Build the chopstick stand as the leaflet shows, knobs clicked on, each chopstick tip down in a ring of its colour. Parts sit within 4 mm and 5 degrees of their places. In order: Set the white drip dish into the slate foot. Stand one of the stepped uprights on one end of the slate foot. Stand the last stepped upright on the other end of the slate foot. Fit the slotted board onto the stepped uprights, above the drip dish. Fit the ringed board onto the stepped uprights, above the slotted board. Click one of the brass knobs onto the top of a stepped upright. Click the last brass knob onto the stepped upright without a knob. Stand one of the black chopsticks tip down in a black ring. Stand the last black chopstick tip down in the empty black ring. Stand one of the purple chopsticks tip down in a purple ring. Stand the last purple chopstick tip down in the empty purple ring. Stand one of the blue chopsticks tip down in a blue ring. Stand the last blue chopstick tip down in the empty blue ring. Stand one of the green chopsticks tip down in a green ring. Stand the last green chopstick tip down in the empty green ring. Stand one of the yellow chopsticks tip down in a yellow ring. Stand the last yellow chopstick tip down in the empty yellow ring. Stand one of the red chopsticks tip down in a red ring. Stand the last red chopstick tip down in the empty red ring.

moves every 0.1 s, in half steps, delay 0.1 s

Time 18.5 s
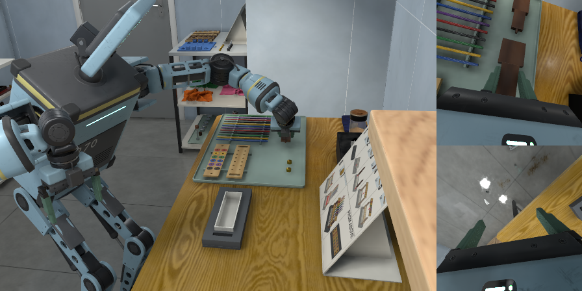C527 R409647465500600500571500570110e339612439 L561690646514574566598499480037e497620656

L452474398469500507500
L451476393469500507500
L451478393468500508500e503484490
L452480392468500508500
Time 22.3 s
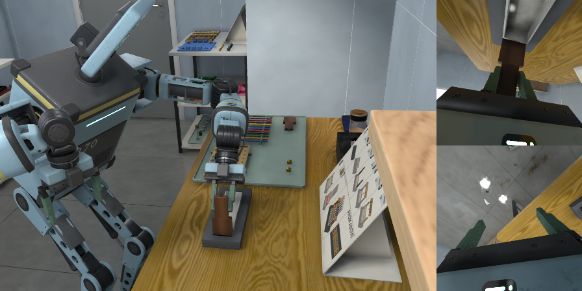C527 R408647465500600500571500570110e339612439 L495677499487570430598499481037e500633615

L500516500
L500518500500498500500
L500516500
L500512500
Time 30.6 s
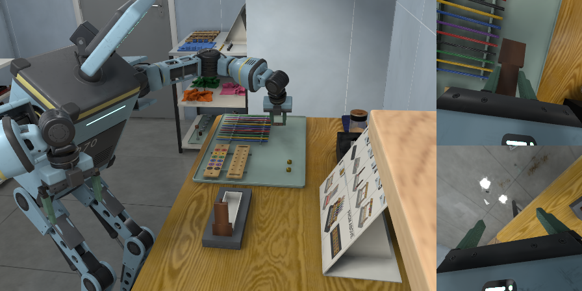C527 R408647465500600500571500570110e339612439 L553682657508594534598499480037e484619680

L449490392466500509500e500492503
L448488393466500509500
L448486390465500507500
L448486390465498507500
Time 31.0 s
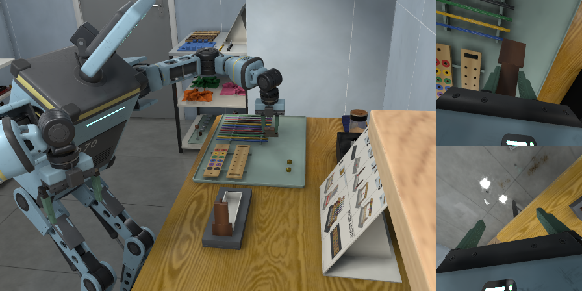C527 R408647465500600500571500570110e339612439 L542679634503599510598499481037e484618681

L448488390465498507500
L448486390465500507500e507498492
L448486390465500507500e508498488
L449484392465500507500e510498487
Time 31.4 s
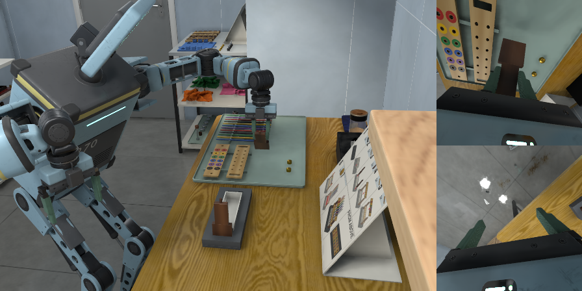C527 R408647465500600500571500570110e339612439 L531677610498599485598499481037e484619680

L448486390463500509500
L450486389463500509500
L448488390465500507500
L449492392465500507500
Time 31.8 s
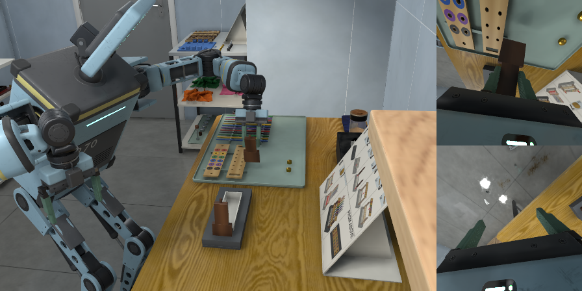C527 R408647465500600500571500570110e339612439 L521673587493592460598499481037e487619677

L449496392465500507500e517512473
L453502397467500506500e519512467
L459506407469500507500e518518468
L469510433477498506500e513518477
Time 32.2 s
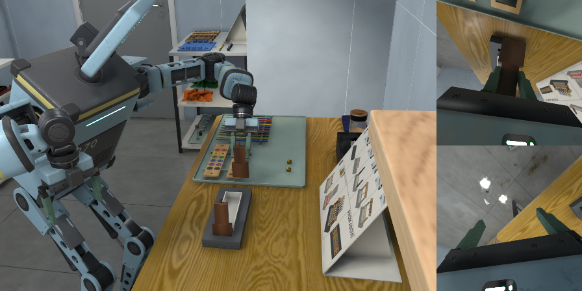C527 R408647465500600500571500570110e339612439 L510672564489579439598499481037e491622671

L480516459485498504500e507514487
L492516481
L497510493497500500500
hold
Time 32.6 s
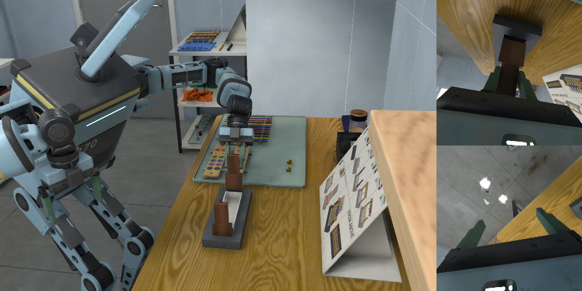C527 R408647465500600500571500570110e339612439 L505674555487571431598499482037e493625667

hold
hold
hold
L503504500
L503506500
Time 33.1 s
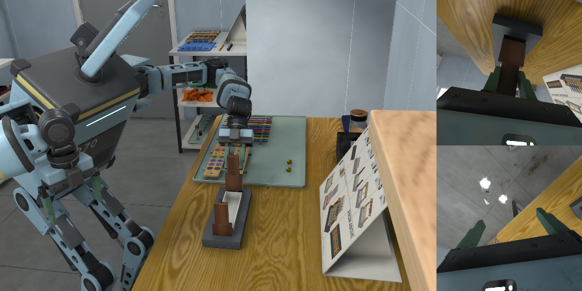C527 R408647465500600500571500570110e339612439 L505675554488570430598499482037e493625667

L500506500
L500508500
L500510500
L500510500
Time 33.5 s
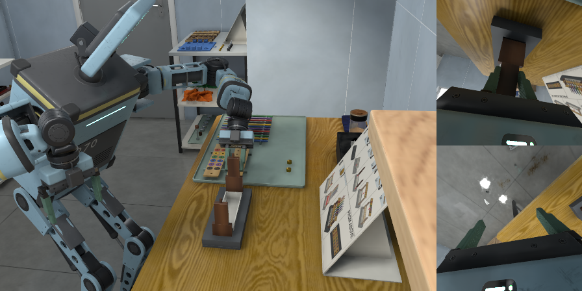C527 R408647465500600500571500570110e339612439 L505677554488570430598499482037e493626667

L500512500
L500516500
L502518499
L502516499
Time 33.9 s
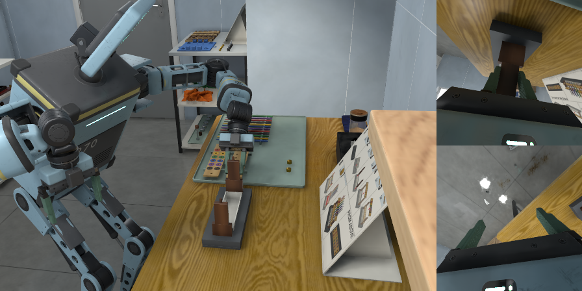C527 R408647465500600500571500570110e339612439 L505680554488570430598499482037e493627667

L501512502
hold
hold
L502502499
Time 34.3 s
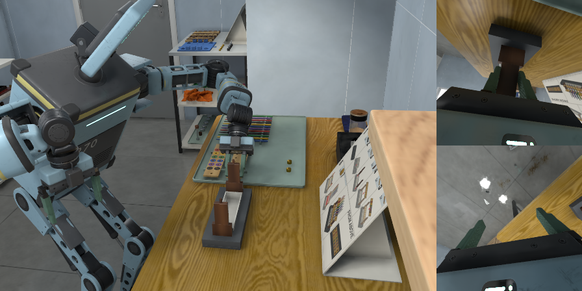C527 R408647465500600500571500570110e339612439 L505682554487570430598499482037e493628667

hold
hold
L500500500500500500519
hold
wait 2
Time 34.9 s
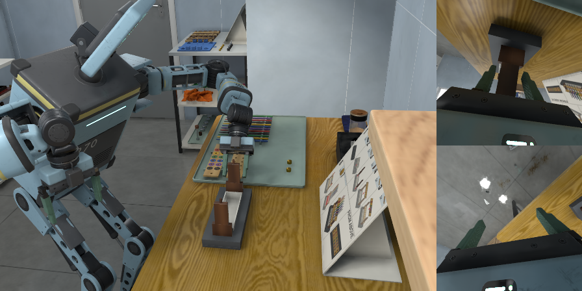C527 R408647465500600500571500570110e339612439 L505682554487570430598499482056e493628666

L501498502
L503490510
L504482525502500499500
L506484549510500497503
L508490571520500497505
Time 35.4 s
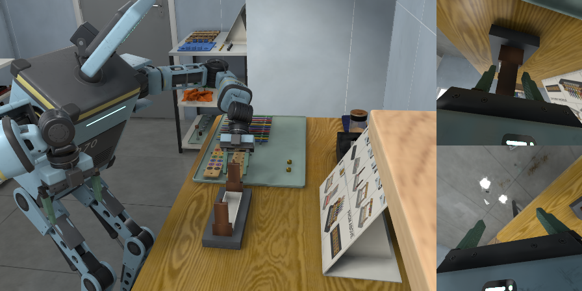C527 R409647465500600500571500570110e339612439 L506680557488571431598499482056e492627669

L508504583529500495500
L507518586533500494503e482478529
L508524583536500494500
L508524583536500494500
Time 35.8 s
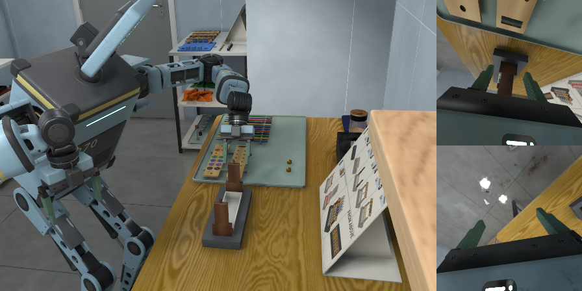C527 R408647465500600500571500570110e339612439 L507680571490581443598499482064e487623676

L507526586536500494500
L509526588538500493500
L509526585538500493500
L508528583536500494505
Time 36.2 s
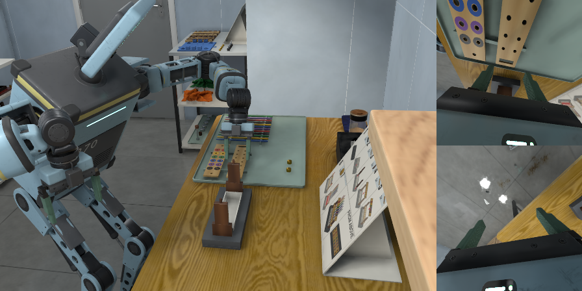C527 R408647465500600500571500570110e339612439 L509685590495594466598499482064e484622681

L508530578535500495500
L507530569529500495500
L506524552522500495500e497498502
L502518534516500498500
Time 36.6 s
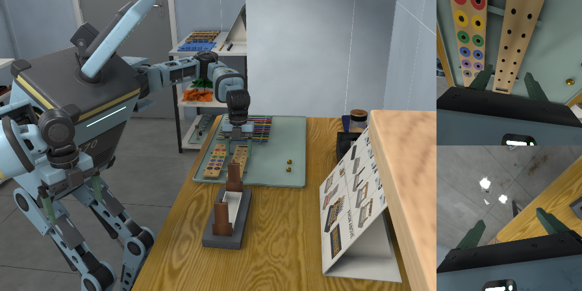C527 R408647465500600500571500570110e339612439 L511691607499600491598499482069e482623683

L502508516509500498500
hold
L500500500
hold
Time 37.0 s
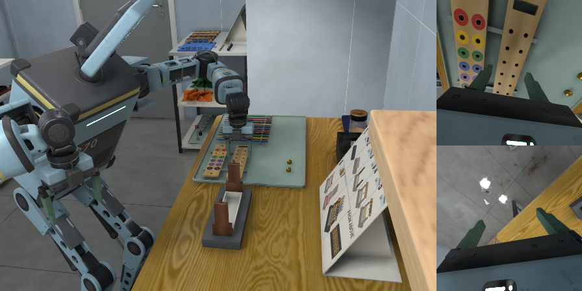C527 R408647465500600500571500570110e339612439 L512694614501600501598499482069e482622683

L500502500
L500510500
L499520498
L500526497
L502528499
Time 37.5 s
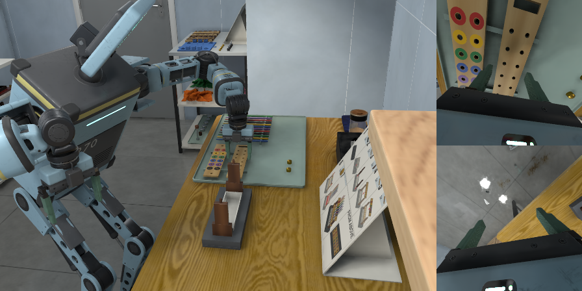C527 R408647465500600500571500570110e339612439 L511697613501600501598499482069e482623683

L500522500
L500512500
hold
hold
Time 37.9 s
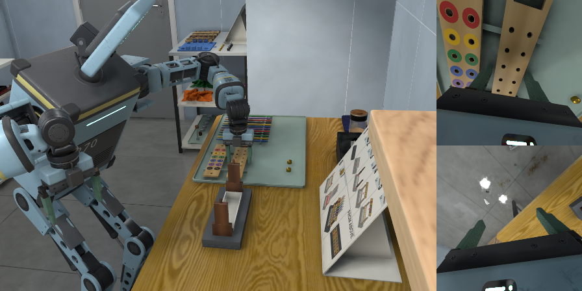C527 R408647465500600500571500570110e339612439 L511701613501600501598499482069e483624682

hold
L500500500500500500460
L500500500500500500460
L500500500500500500460
L500500500500500500460
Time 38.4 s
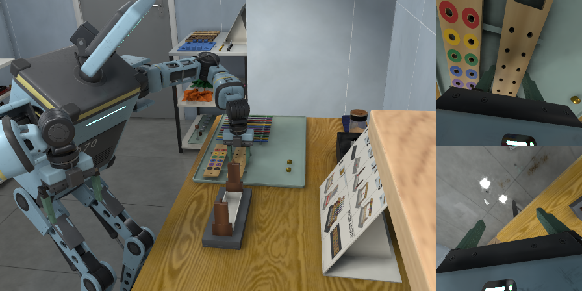C527 R408647465500600500571500570110e339612439 L511701613501600501598499482055e483624682

L500500500500500500490
L500500500500500500490
L500492500500500500490
L500478500
L499456496
L497432487
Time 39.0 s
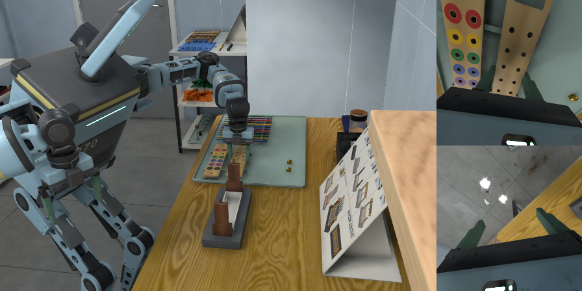C527 R409647465500600500571500570110e339612439 L511698613501600501598499482055e483624682

L494418474
L495412458500502500500e520470477
L492414448
L492412442
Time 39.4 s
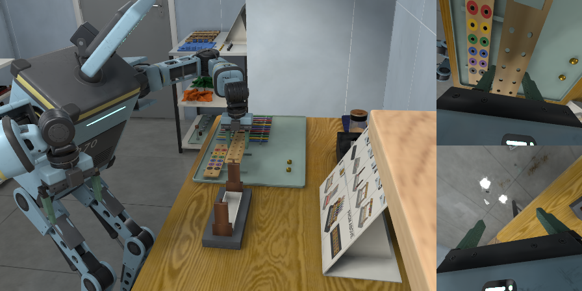C527 R408647465500600500571500570110e339612439 L511683608501600500598499481055e484619680

L491418438
L491424431
L489434422e532462431
L488446412e532462418
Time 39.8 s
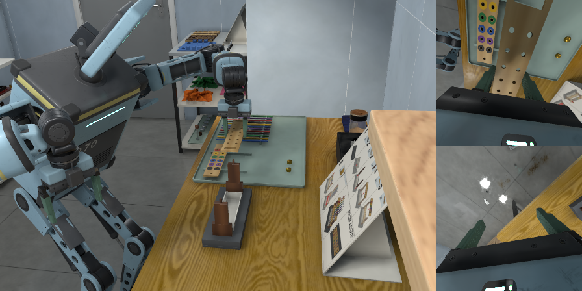C527 R408647465500600500571500570110e339612439 L509663592501600500598499481055e491613670

L488462405e530468409
L487478400e526476405
L487494398e522486403
L486506396500500500500e517492399
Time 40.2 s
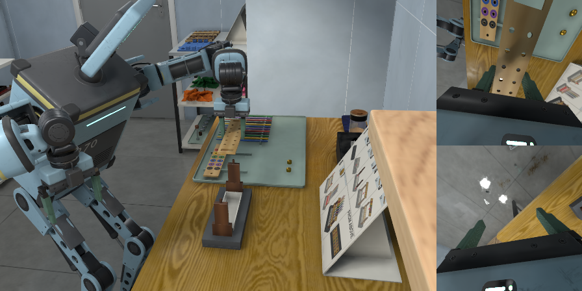C527 R408647465500600500571500570110e339612439 L506656571501600501598499481055e497606651

L486514396e511498399
L487516398e505504401
L489516396e498504399
L489518396e491504399
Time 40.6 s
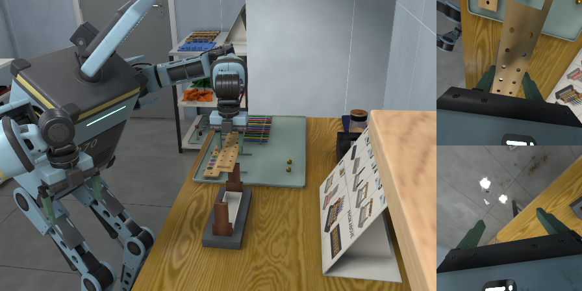C527 R408647465500600500571500570110e339612439 L503658551500600501598500481055e500605629

L488518405e488510408
L489516416e483506418
L491518438
L495520465
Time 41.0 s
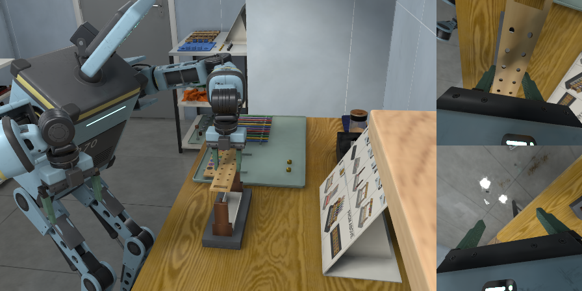C527 R408647465500600500571500570110e339612439 L500663529501600501598500481055e497606608

L500516487
hold
hold
L500500500
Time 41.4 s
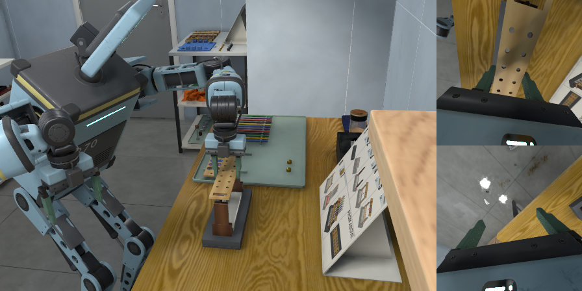C527 R409647465500600500571500570110e339612439 L500665526501600501598499481055e496608603

hold
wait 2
L502504499
L503512500
L503518500
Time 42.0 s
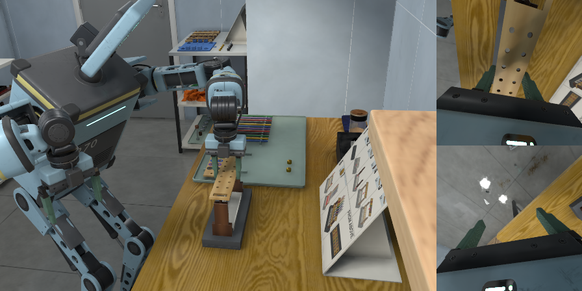C527 R408647465500600500571500570110e339612439 L500666526501600500598499481055e496608603

L500520500
L500522500
L498522501
L500524500
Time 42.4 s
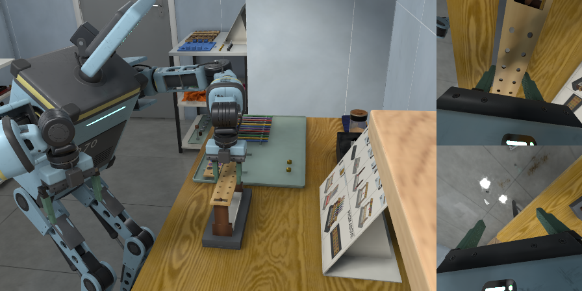C527 R408647465500600500571500570110e339612439 L500671526501600501598499481055e497611603

L500528500
L500536500
L500542500
L500546500e500516497
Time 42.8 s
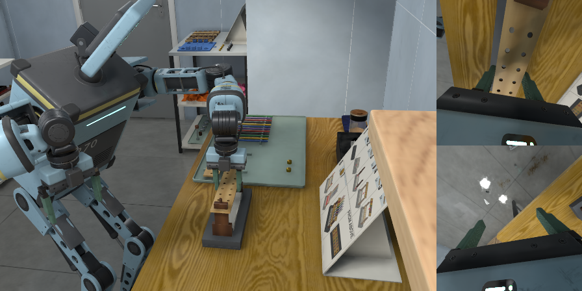C527 R408647465500600500571500570110e339612439 L500678526501600501598499481055e497614603

L500546500
L500536500
L500528500
L502516499
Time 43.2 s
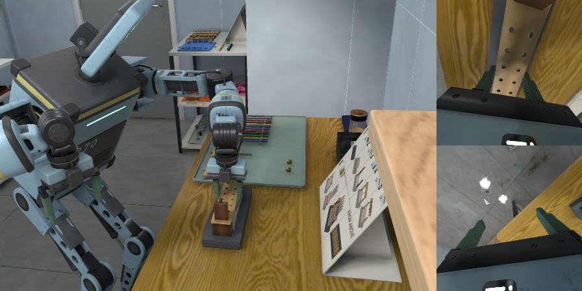C527 R408647465500600500571500570110e339612439 L500686526501600501598499481055e497618602

L502508499
hold
hold
hold
L501500502500498500515
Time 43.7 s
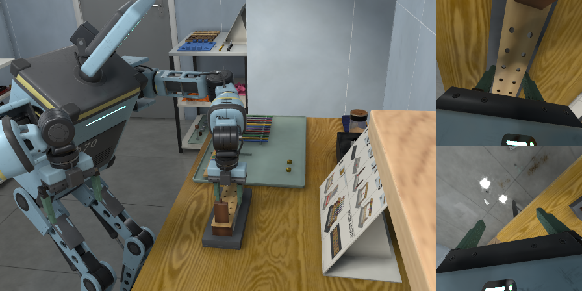C527 R408647465500600500571500570110e339612439 L500688526501600500598499481055e497620602

hold
L500500500500500500500
hold
L500492500
L498478501
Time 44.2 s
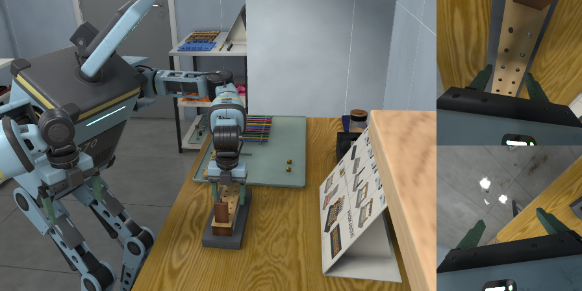C527 R408647465500600500571500570110e339612439 L500688526501600500598499482070e497620602

L497458510
L497438525
L495426545
L493426562e512454562
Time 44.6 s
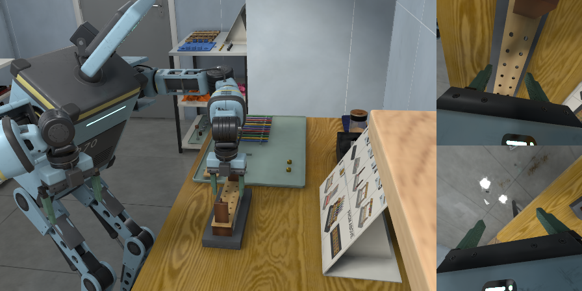C527 R408647465500600500571500570110e339612439 L500682527501600500598499482070e498615606

L492428573e509454575
L492432580e506462577
L490446587e503474584
L489466596e501486597
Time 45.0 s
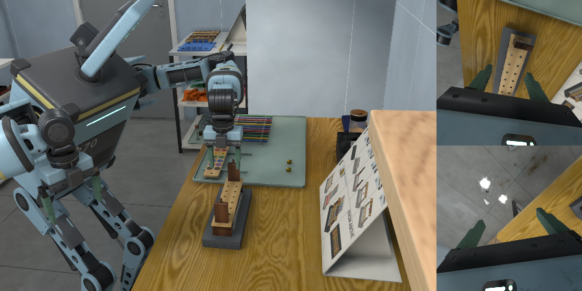C527 R408647465500600500571500570110e339612439 L498664543501600500598499482070e500606621

L490488600e497500599
L489514601e493512597
L489534598e488518594
L490546593
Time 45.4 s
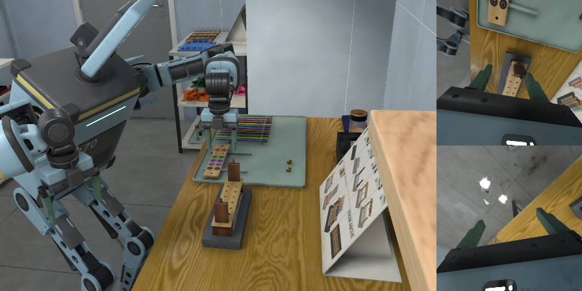C527 R408647465500600500571500570110e339612439 L496661564501600500598499482070e499606642

L491552592
L492554589
L490554587500502500500
L490556587
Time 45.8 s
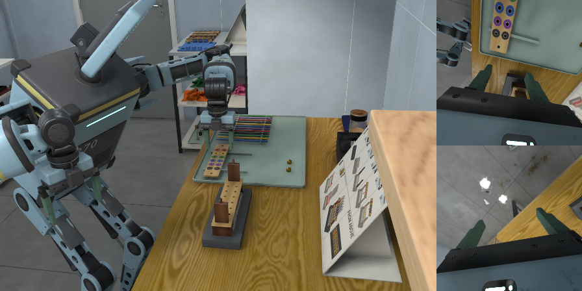C527 R408647465500600500571500570110e339612439 L494670582501600500598499482070e495612662

L490558587
L492558586
L491558582
L493554572
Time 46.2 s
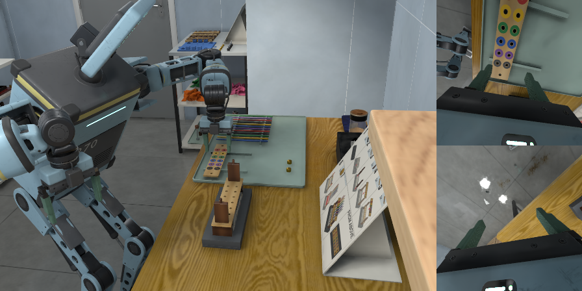C527 R408647465500600500571500570110e339612439 L492682601501600500598499481070e484620680

L495544558
L497532541
L497518522
L497508510
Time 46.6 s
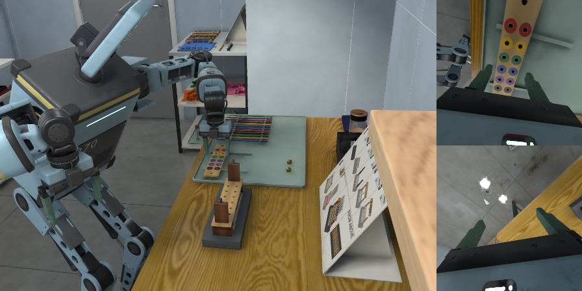C527 R408647465500600500571500570110e339612439 L491693616501600500598499481070e475623691

hold
hold
hold
L502510499
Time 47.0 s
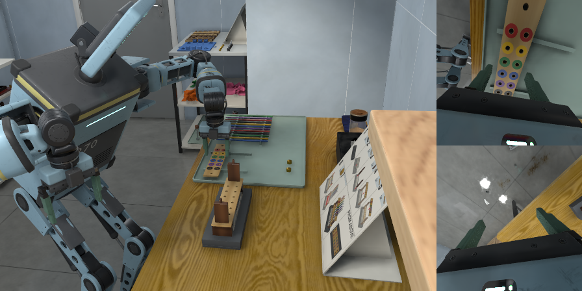C527 R408647465500600500571500570110e339612439 L490694617501600500598499481070e474624692

L502520499
L500526500
L500528500
L500522500
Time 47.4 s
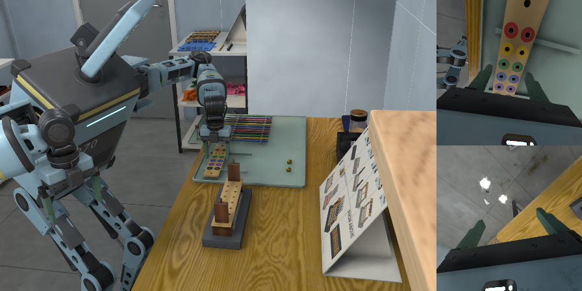C527 R408647465500600500571500570110e339612439 L490699617501600500598499481070e475624691

L502512499
hold
hold
hold
L500500500500500500460
